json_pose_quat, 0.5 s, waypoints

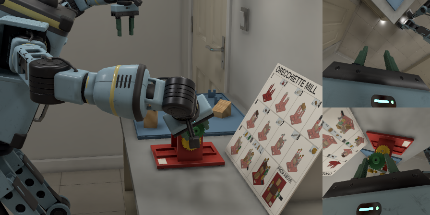R 511 -537 128, 32 71 -63, -88 -1 -47, 47. L 384 401 254, 0 0 -100, -89 -45 -1, 47. Base. Camera 279 -1715 543, 12 95 -28, 99 -12 -1
{"right": {"position": [0.511, -0.537, 0.128], "rotation": [0.417, -0.703, 0.566, 0.105], "gripper": 0.047}, "left": {"position": [0.384, 0.401, 0.254], "rotation": [0.003, -0.851, 0.526, -0.001], "gripper": 0.047}, "base": [0.000, 0.000, 0.000]}

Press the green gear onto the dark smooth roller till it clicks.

{"right": {"position": [0.511, -0.532, 0.130], "rotation": [0.392, -0.700, 0.582, 0.135], "gripper": 0.037}}
